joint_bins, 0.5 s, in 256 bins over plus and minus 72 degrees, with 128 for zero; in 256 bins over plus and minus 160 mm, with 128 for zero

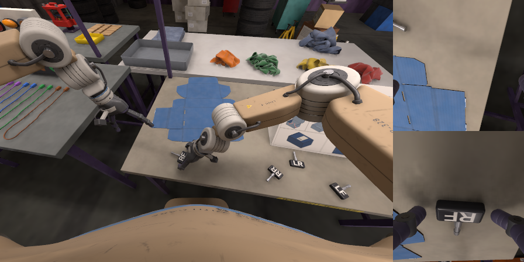R joints 85 2 -111 103 -44 -24 24, 328 52 23, 18 43 -88, -93 38 0, 71, tips 0 -44 146, 0 43 147. L joints 94 42 -87 98 -84 9 57, 407 252 132, 0 -21 -98, 0 98 -21, 126, tips 0 75 146, 0 -74 147. Torso joints 493. Base. Head 0 55. Camera 95 2 551, 57 0 -82, 0 -100 0

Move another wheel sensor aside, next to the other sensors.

126 127 127 125 129 129 126 74 128 144 126 128 108 125 128 128 128 128 128 128 128 255 128 128 128 128 128 128 128 128 128 128 128 128
